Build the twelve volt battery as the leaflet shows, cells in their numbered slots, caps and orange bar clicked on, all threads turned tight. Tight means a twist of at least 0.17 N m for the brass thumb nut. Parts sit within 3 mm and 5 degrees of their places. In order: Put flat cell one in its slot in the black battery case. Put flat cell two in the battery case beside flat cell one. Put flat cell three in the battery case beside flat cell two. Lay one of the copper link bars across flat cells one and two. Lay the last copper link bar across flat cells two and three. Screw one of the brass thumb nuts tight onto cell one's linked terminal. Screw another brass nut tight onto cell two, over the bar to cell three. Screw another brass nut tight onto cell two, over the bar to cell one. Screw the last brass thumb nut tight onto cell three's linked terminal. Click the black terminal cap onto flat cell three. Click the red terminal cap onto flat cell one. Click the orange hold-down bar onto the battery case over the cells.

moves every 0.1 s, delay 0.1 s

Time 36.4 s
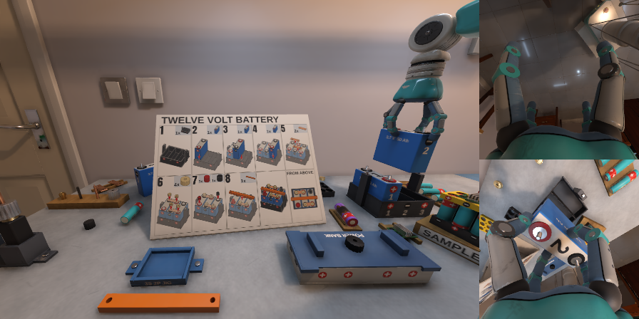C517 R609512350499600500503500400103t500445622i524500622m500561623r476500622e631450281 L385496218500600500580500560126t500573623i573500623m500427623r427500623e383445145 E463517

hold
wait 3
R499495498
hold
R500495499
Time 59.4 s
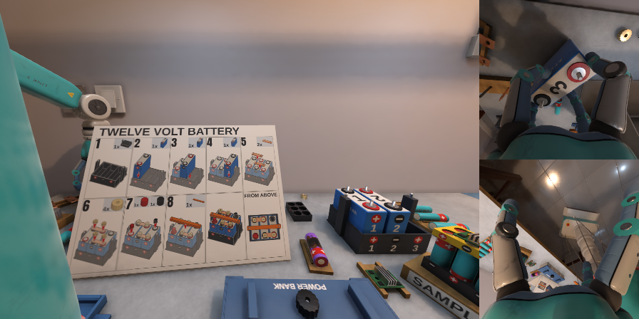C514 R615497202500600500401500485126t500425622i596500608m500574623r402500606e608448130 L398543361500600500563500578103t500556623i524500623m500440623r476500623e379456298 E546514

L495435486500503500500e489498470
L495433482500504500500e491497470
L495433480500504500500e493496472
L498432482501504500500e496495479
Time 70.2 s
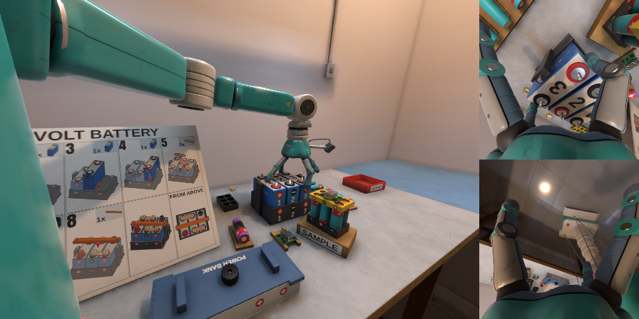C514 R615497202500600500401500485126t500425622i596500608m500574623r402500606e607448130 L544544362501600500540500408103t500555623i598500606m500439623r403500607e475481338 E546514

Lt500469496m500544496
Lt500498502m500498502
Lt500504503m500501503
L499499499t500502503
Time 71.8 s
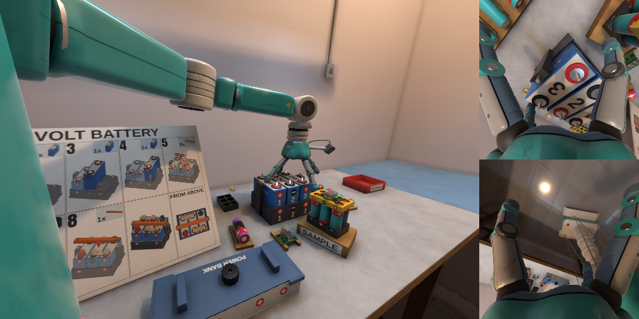C514 R615497202500600500401500485126t500425622i596500608m500574623r402500606e608448130 L544545362500600501540500408126t500578620i598500606m500425622r402500606e475481338 E546514

hold
Lr502500502
Lr503500502
Lr504500503
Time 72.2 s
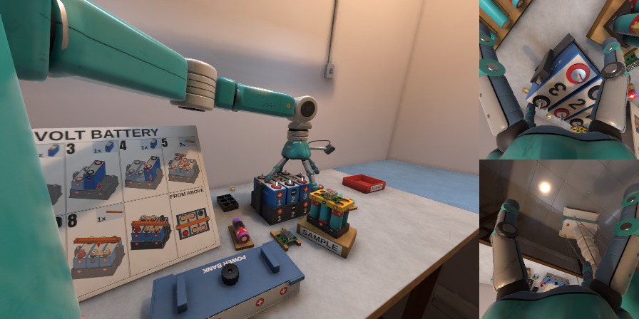C514 R615497202500600500401500485126t500425622i596500608m500574623r402500606e608448130 L544545362500600500540500408126t500578620i598500606m500426622r401500605e476482338 E546514

L499496499t500486503i466500517m500510501r534500517
L500490499t500482503i462500517m500514501r537500516
L499479499t500484502m500513500r534500514
L497466497t500490500i481500503m500511500r527500508
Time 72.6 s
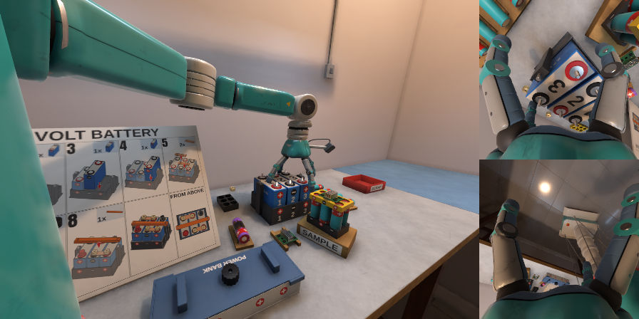C514 R615497202500600500401500485126t500425622i596500608m500574623r402500606e608448130 L543543362499600500540501408119t500567623i575500620m500434624r416500615e476481339 E546514

L492455491500500499500t500493500i486500501m500497500r519500503
L484448484i487500500r514500501
L478448478t500496500i488500500r513500500
L474451474t500496500i488500500r512500500
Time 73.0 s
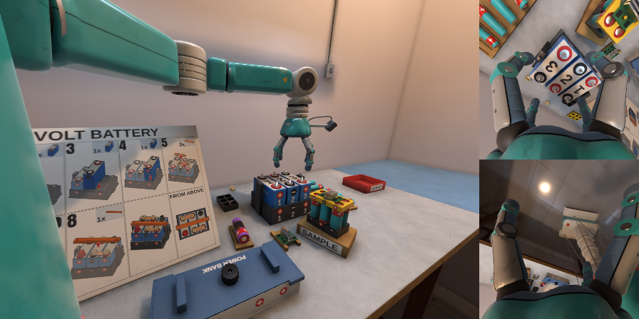C514 R615497202500600500401500485126t500425622i596500608m500574623r402500606e608448130 L540526359500600500540500408105t500556623i553500623m500437624r446500623e469472341 E546514

L474455473t500494500i488500500r512500500
L476460476t500493500i495500500r506500500
L481468481t500492500i495500500r505500500
L487479487t500493500r504500500
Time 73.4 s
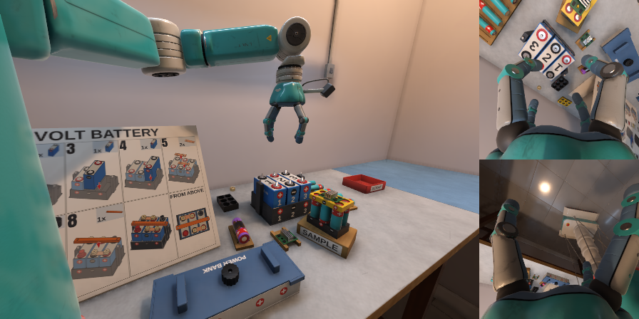C514 R615497202500600500401500485126t500425622i596500608m500574623r402500606e608448130 L530507348501600501540501408101t500549623i540500623m500435623r459500623e457462342 E546514

L494488493t500493500i497500500
L498495498499500501500t500496500
L499498499t500495500
Lt500496499i493500499m500507501r507500499
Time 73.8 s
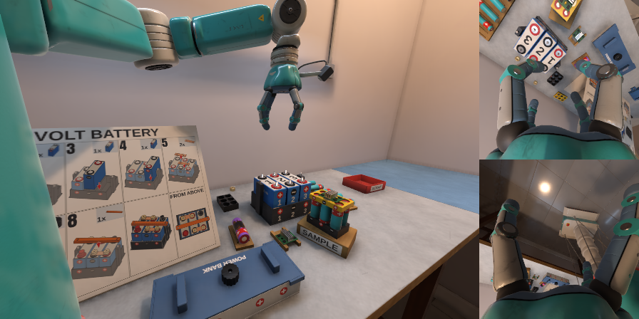C514 R615497202500600500401500485126t500425622i596500608m500574623r402500606e608448130 L526501345500600500540500408093t500541623i538500623m500435623r463500623e454459342 E546514

Lt500482495i474500491m500530501r526500491
Lt500499500i501500500m500507500r499500500
Lt500503501m500507499 B500500502
Lm500507498 B500500512
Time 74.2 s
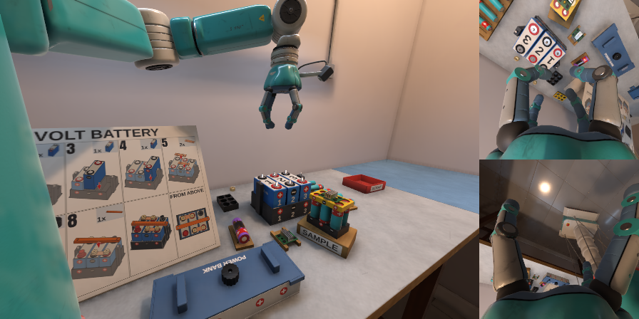C514 R615497202500600500401500485126t500425622i596500608m500574623r402500606e608448130 L526501345500600500539500408064t500529621i523500620m500452625r477500620e454459342 E546514

Lm500509499 B499500530
L498499500m500511499 B499501545
R498498501 Lt500488497i483500495m500515497r516500495 B499502550
Lt500501500i501500500m500505500r499500500 B500504545
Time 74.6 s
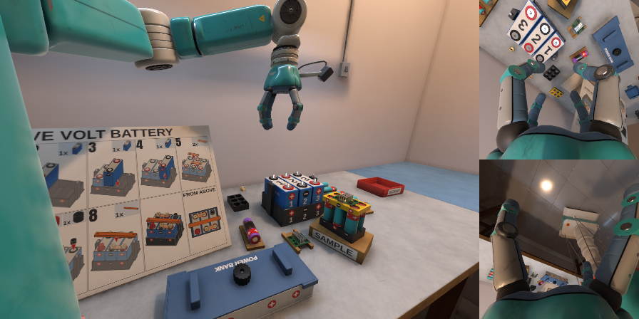C514 R615497202500600500401500485126t500425622i596500608m500574623r402500606e608448130 L526501345500600500539500408065t500536623i536500623m500458623r464500623e454459342 E546514

L500499500t500503501i504500501 B500505532
R500499499 Li508500502r492500502 B500506514
R500499497 L500498498
Lt500501500 B500507503
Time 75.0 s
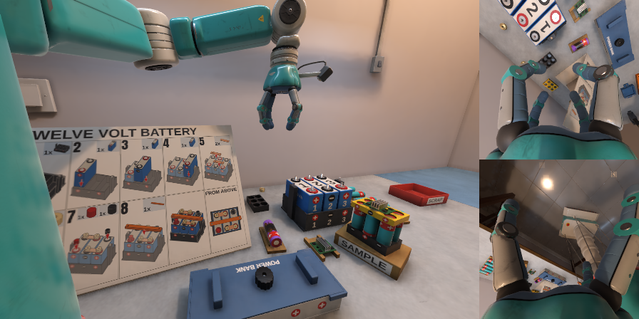C514 R615497202500600500401500485126t500425622i596500608m500574623r402500606e608448130 L526502345500600500539500408059t500536623i535500623m500464623r464500623e454459342 E546514

L500498499 B500507505
B500507507
B501508509
B502508511
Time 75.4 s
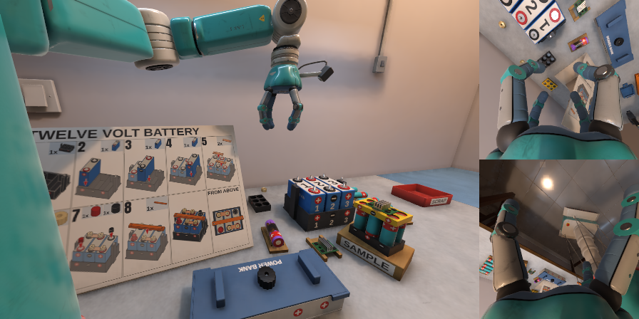C514 R615498202500600500401500485126t500425622i596500608m500574623r402500606e607448129 L526502345500600500539500408060t500537623i536500623m500464623r464500623e454459342 E546514

B502508512
B501509513
B501509514
B502510516
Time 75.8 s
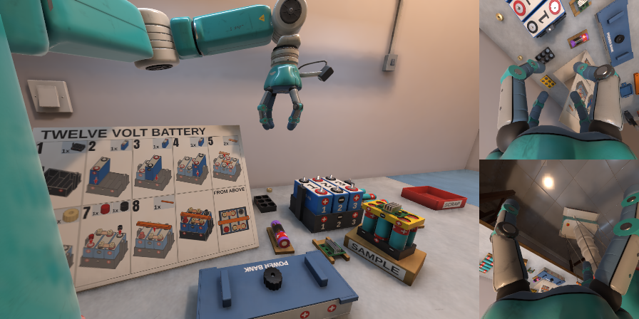C514 R615497202500600500401500485126t500425622i596500608m500574623r402500606e608448130 L526502345500600500539500408060t500537623i536500623m500464623r464500623e453459341 E546514

B502510517
B502511516
B501512517
B501512517
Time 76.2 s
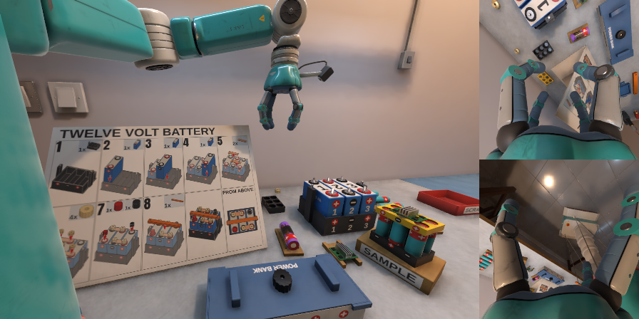C514 R615497202500600500401500485126t500425622i596500608m500574623r402500606e607448129 L526502345500600500539500408060t500537623i536500623m500464623r464500623e454459342 E546514

B501513519
B501514519
B501514519
B501515519
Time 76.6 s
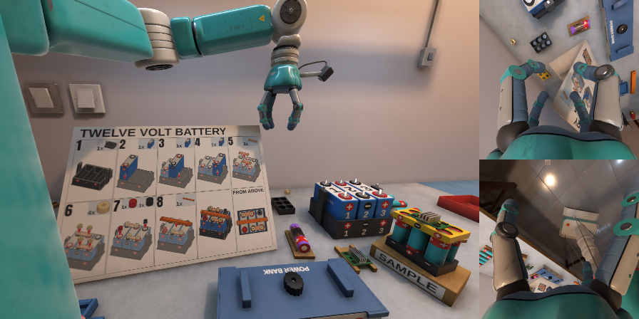C514 R615497202500600500401500485126t500425622i596500608m500574623r402500606e608448130 L526501345500600500539500408060t500537623i536500623m500464623r464500623e453459342 E546514

B501516517
B501517516
B501517516
L498499500 B501518515
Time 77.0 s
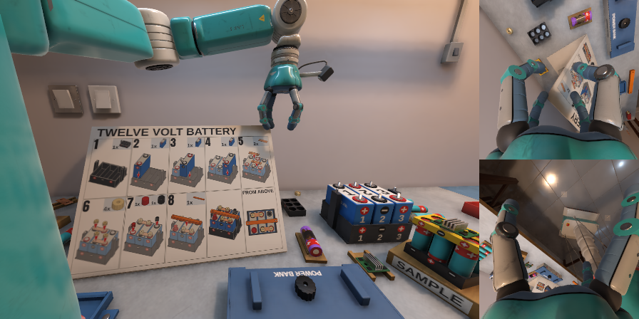C514 R615497202500600500401500485126t500425622i596500608m500574623r402500606e608448130 L526501345500600500539500408060t500537623i536500623m500464623r464500623e453459342 E546514

R498498500 Lm500499500 B500519514
B500519512
B500520514
R499499499 B501520512
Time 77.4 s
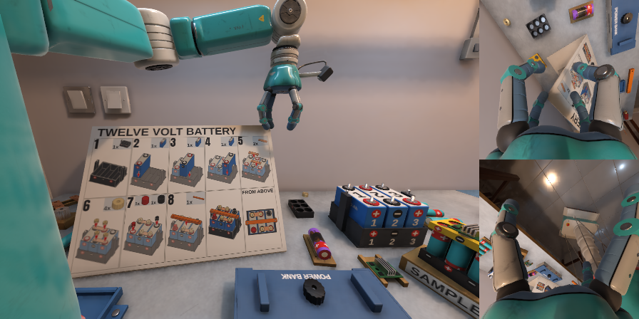C514 R615497202500600500401500485126t500425622i596500608m500574623r402500606e607448130 L526502345500600500539500408060t500537623i536500623m500464623r464500623e454459342 E546514

B501521509
B500522505
Lm500499500 B500522503
Lm500499500 B500522505
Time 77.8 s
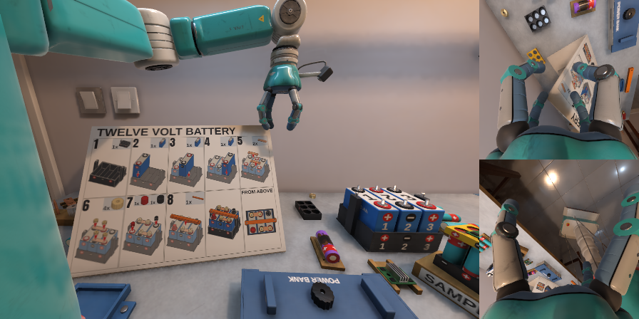C514 R615497202500600500401500485126t500425622i596500608m500574623r402500606e607448130 L526502345500600500539500408060t500537623i536500623m500464623r464500623e454459342 E546514

hold
hold
B500522502
B500522503
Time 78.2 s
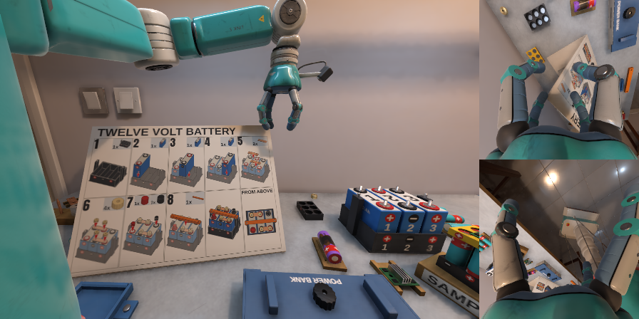C514 R615497202500600500401500485126t500425622i596500608m500574623r402500606e608448130 L526502345500600500539500408061t500537623i536500623m500463623r464500623e454459342 E546514

B500522504
B500523505
Lm500501500 B500523506
B499523508
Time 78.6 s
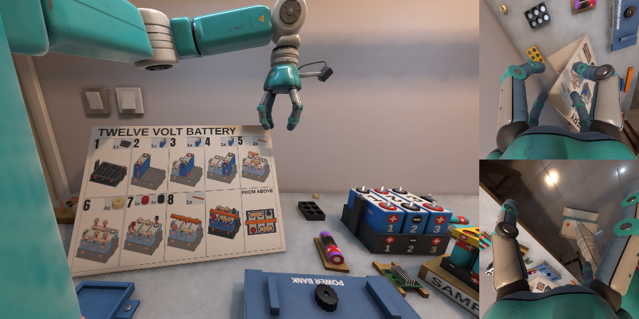C514 R615498202500600500401500485126t500425622i596500608m500574623r402500606e607448130 L526502345500600500539500408061t500537623i536500623m500463623r464500623e454459342 E546514

B499523508
B500523511
B500524510
Lm500499500 B500525507
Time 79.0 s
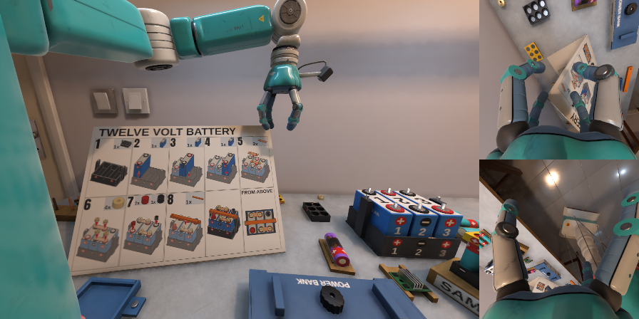C514 R615497202500600500401500485126t500425622i596500608m500574623r402500606e608448130 L526501345500600500539500408060t500537623i536500623m500464623r464500623e454459342 E546514

B500525508
B499525507
B499526505
B500526507
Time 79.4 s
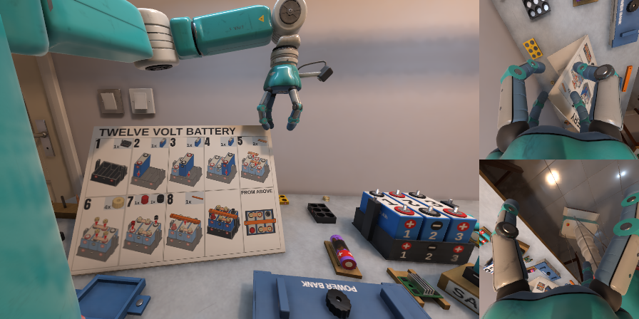C514 R615497202500600500401500485126t500425622i596500608m500574623r402500606e607448129 L526502345500600500539500408060t500537623i536500623m500464623r464500623e454459342 E546514

B500526505
B499527502
hold
hold
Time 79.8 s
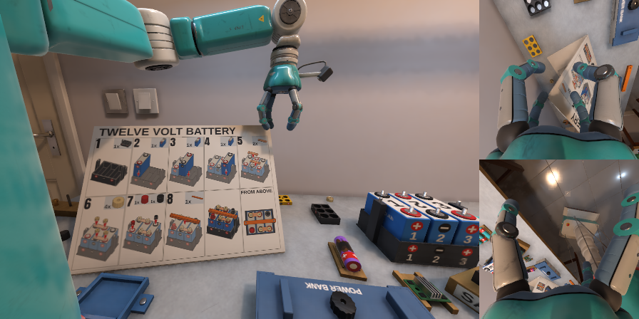C514 R615497202500600500401500485126t500425622i596500608m500574623r402500606e607448129 L526502345500600500539500408060t500537623i536500623m500463623r464500623e454459342 E546514

hold
hold
hold
L500491499 B500500500
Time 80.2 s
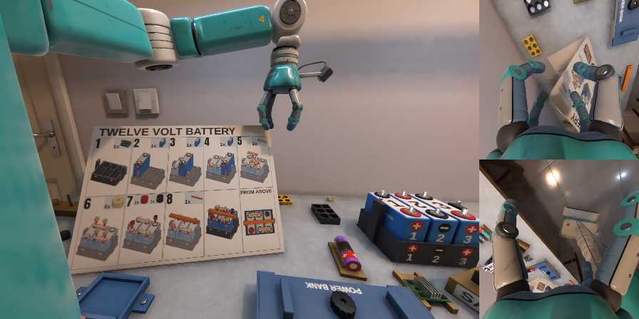C514 R615497202500600500401500485126t500425622i596500608m500574623r402500606e608448130 L526502345500600500539500408061t500537623i536500623m500463623r464500623e454459342 E546514

L500485500500499500500
L495484503500495500500
L488487504500489500500
L478492507500479500500
